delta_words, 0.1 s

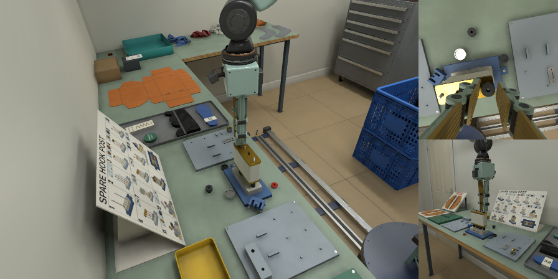R 57 474 630, 0 100 0, -4 0 100, 31. Base. Camera 647, -5 61 79, 100 8 0

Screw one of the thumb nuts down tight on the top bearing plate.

R right 0 ccw 20 B500500500
